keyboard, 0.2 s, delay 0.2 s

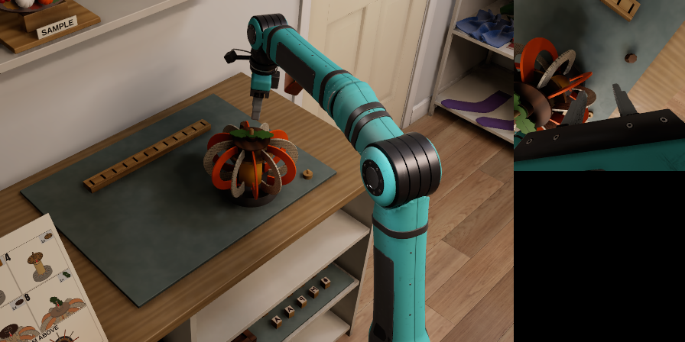R 30 1008 1413, -10 100 0, 3 1 100, 48. Base. Camera 1176, 2 65 76, 100 -3 0

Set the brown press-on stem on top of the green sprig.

> a10 f29 w30 l1
